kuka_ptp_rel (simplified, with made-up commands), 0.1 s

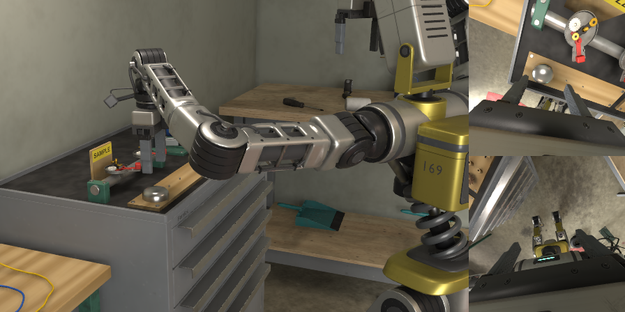R joints 157 18 -104 85 -27 104 -112, 276 -41 299, 0 0 -100, 0 -100 0, 110. L joints 31 94 -8 97 97 -113 50, 321 508 86, 0 0 -100, 68 -73 0, 72. Torso joints 360. Base. Camera -708 1017 453, 78 -55 -30, -57 -82 1

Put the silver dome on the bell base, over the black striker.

R: PTP_REL {A1 -0.08, A2 -0.12, A3 -0.03, A4 -0.15, A5 -0.03, A6 0.03, A7 -0.05}
L: PTP_REL {A1 0.83, A2 2.20, A3 -4.31, A4 0.71, A5 1.23, A6 3.51, A7 -0.45}
